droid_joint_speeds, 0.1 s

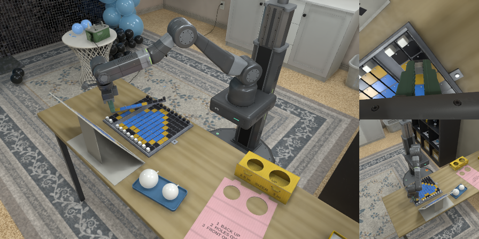R joints 25 63 40 1 82 7, 654 -340 61, -8 5 -100, -52 -85 0, 11. Torso joints 337. Base. Camera 1175 572 841, -57 -52 -64, -69 72 2

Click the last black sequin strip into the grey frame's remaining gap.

[-0.15, 0.01, -0.02, -0.05, 0.01, -0.57, 1.00, 0.000, 0.000, 0.000, 0.00]
